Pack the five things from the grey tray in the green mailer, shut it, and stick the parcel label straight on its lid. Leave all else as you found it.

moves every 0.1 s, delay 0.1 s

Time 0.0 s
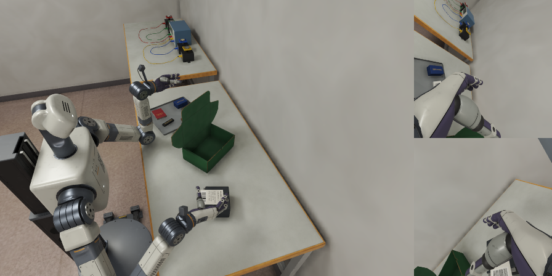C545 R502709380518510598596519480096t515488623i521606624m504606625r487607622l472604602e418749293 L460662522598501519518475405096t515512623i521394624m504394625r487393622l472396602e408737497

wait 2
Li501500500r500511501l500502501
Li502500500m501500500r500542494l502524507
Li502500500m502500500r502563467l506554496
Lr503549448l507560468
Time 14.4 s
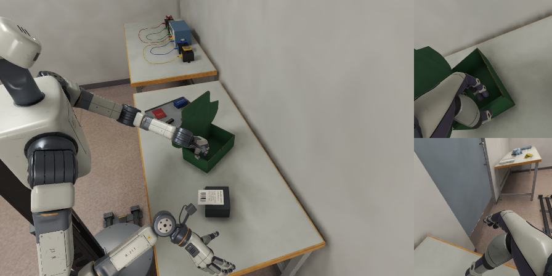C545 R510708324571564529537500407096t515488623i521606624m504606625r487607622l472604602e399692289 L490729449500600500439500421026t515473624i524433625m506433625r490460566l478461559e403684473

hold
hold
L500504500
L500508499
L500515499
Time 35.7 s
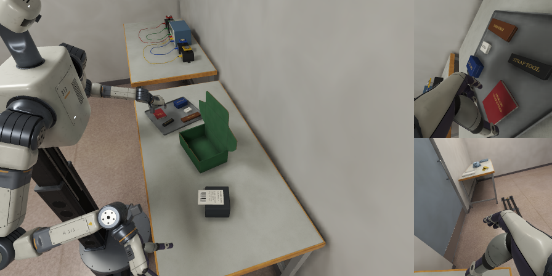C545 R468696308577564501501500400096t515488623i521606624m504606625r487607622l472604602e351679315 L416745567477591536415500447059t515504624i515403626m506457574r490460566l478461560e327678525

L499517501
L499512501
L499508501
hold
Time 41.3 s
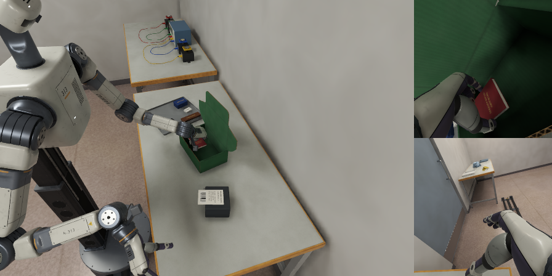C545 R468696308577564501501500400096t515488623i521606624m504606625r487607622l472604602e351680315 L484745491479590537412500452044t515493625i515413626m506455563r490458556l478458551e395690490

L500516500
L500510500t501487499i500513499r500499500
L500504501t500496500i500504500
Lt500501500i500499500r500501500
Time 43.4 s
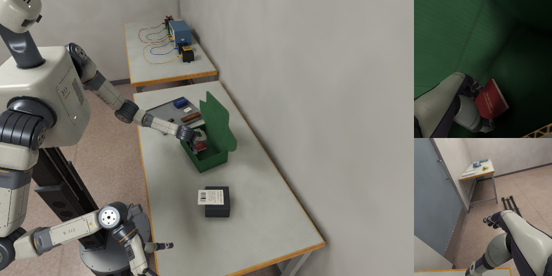C545 R468696308577564501501500400096t515488623i521606624m504606625r487607622l472604602e351680315 L484748491480591537412500452045t516494625i516413626m506456567r490460560l479460554e394690490

L493451516501518505500t500500499i500501500m500500503r500499503l500501503
L490454522501523507500t501490500i501510500m500500503r500500502l500501502
L486457527501526508500t500497500i500503500m500500507r500501506l500501505
L483459530501528508500t500499500
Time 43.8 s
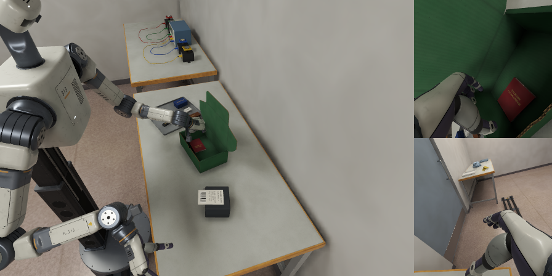C545 R468696308577564501502500400096t515488623i521606624m504606625r487607622l472604602e351680315 L482730496483589542404496471045t515495625i515413626m506456569r490459561l478460555e390689502

L480461533499527508500t500493500i500506500m500500503r500500503l501500502
L476462536496527509500t500497500i500503500m500500501r500500501l501500501
L476466538494527509500t500497500i500503500
L480471539493527508500i500502500
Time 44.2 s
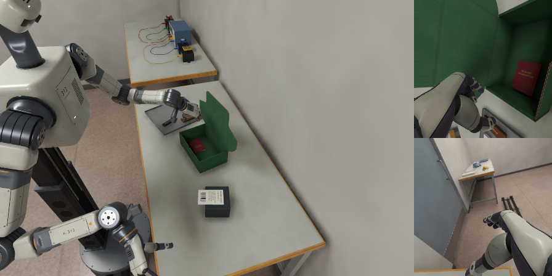C545 R468696308577564501502500400096t515488623i521606624m504606625r487607622l472604602e351680315 L474715508490588546401485506036t515489625i515418626m507456574r491460566l479461559e382683521

L486479538492525506500i500501500
L493488526494516503500t500497500i500504500e485476531
L498496513497507501500t500499500i500501500
Lt500496499i500505499
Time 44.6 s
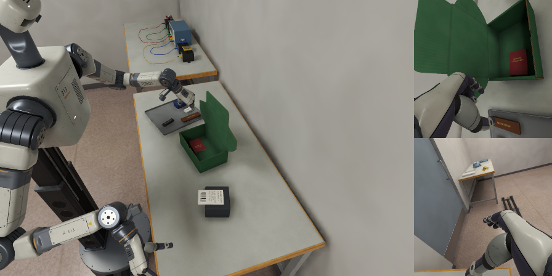C545 R468696308577564501502500400096t515488623i521606624m504606625r487607622l472604602e351680315 L468706521497591541410480538035t515488625i515419626m507457574r491460566l479461560e374672538

L501500500500500500500t500499500i500499500
Li500498500
Lt500501500
Lt500501500
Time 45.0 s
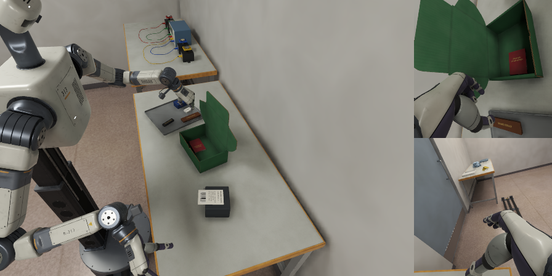C545 R468696308577564501501500400096t515488623i521606624m504606625r487607622l472604602e351680315 L469706521498591540410480540032t515486625i515420626m507457574r491460566l479461560e373671539

L498502504499503500500
L497505509498506501500
L493511520496513500500
L489518530494519499500
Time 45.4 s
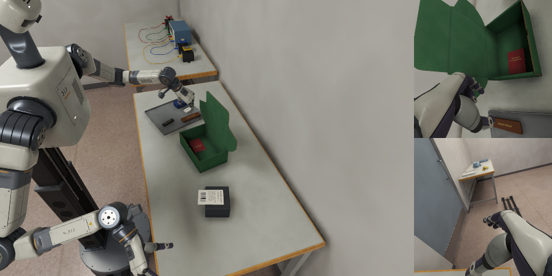C545 R468696308577564501501500400096t515488623i521606624m504606625r487607622l472604602e351680315 L468706522498592540411480542034t515487625i515420626m507457574r491460566l479461560e372670541

L487525541496523498500
L488531548500524496500
L491536553504521494500
L494540557506517493500
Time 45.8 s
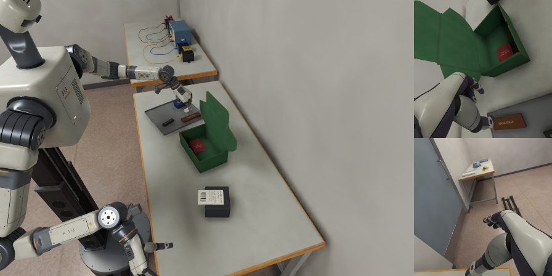C545 R468696308577564501502500400096t515488623i521606624m504606625r487607622l472604602e351680315 L464715536510593534426484565034t515487625i515419626m507457574r491460566l479461560e363663548

L496541560505510491500
L496542563502505489500
L496540558499501487500
L497536552498499487500
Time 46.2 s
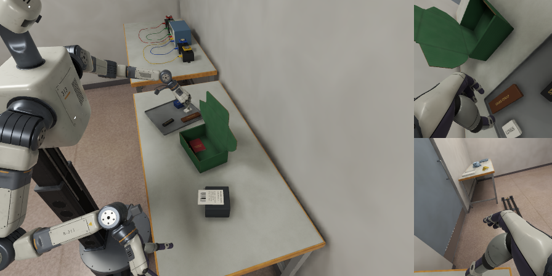C545 R468696308577564501502500400096t515488623i521606624m504606625r487607622l472604602e351680315 L463730558526589536436488576034t515487625i515419626m507457574r491460566l479461560e359663548

L498527538498498490500
L499517524499498493500
L500508510
L500503503
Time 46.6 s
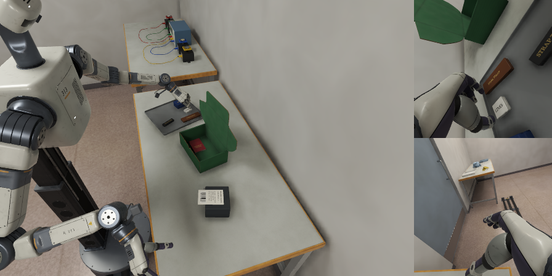C545 R468696308577564501501500400096t515488623i521606624m504606625r487607622l472604602e351680315 L462741574537586534433499574034t515487625i515419626m507457574r491460566l479461560e363670542

hold
hold
hold
L501508502
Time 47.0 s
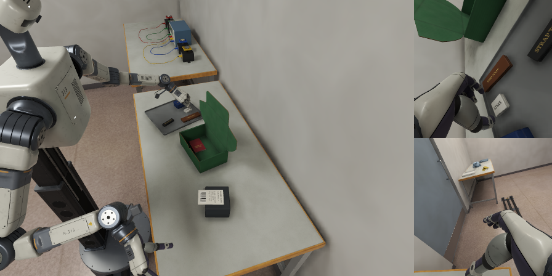C545 R468696308577564501501500400096t515488623i521606624m504606625r487607622l472604602e351680315 L462741575538586535433500574034t515487625i515419626m507457574r491460566l479461560e363671541

L502515504500501500500
L503523505
L503523505
L502520504
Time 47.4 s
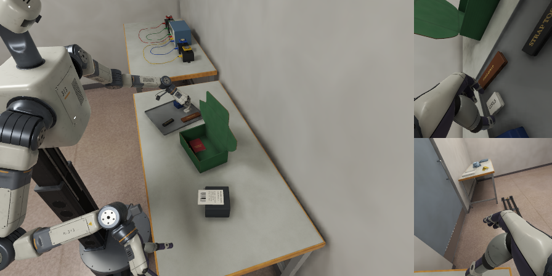C545 R468696308577564501501500400096t515488623i521606624m504606625r487607622l472604602e351680315 L463746576538586534434500575034t515487625i515419626m507457574r491460566l479461560e368672539

L502513502
hold
hold
L499500500500500500500
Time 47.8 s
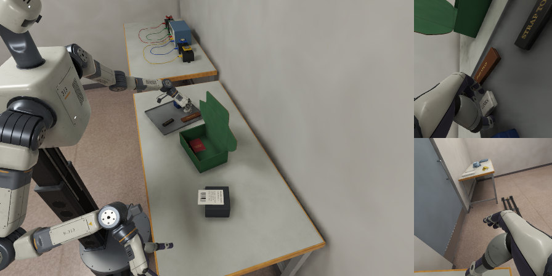C545 R468696308577564501501500400096t515488623i521606624m504606625r487607622l472604602e351680315 L464752577538586534434500575034t515487625i515419626m507457574r491460566l479461560e373674537

Lt500488500i500512500
hold
Lt500489500i500508500
Lt500496499i500505499m500500499
Lt500491498i501512497m500500497r499500498l500500498
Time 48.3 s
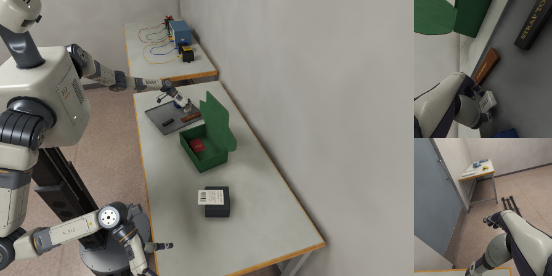C545 R468696308577564501501500400096t515488623i521606624m504606625r487607622l472604602e351680315 L463752577539586534434500575019t515477625i515429626m507457574r491460566l479461560e373674537

Lt501485496i502518495r500500497l500500497
Lt501484496m500500497r500500497
Lt502482495i503517495m500500497r500500497l501499497
Lm500500497r500500497
Lt501483496m500500497r500500497l501499498
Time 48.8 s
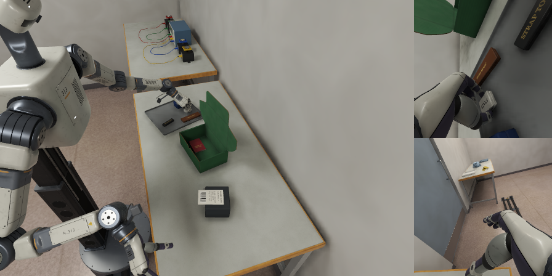C545 R468696308577564501501500400096t515488623i521606624m504606625r487607622l472604602e351680315 L463752577538586534434500575018t515476624i515431625m507456570r490460562l479461556e373674537

Lm500500497r500500497l500500498
hold
L500497500m500500497r500499497l500500498
L500491500
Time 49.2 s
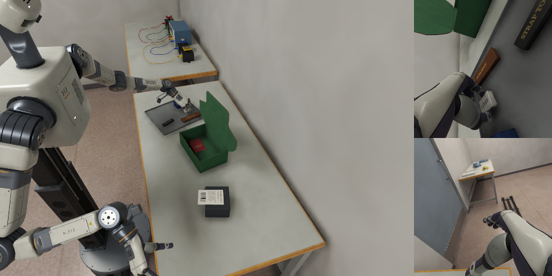C545 R468696308577564501501500400096t515488623i521606624m504606625r487607622l472604602e351680315 L463752577539586534434500575018t515476624i516431625m507456566r491460559l479460553e373674537

L498479499
L497466497m500499498r499499499l500499499
L497452492
L499443486501500501500
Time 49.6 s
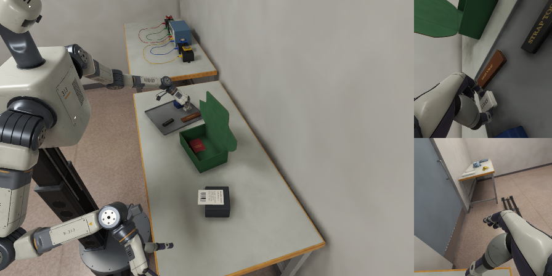C545 R468696308577564501501500400096t515488623i521606624m504606625r487607622l472604602e351680315 L463745577538586534434500575018t515476624i516431625m507456564r490459557l479460552e367672540

L502438474502501502500t502482496r500498499l500499499
L506439463503501503500
L509444451503501504500
L510451443503501505500
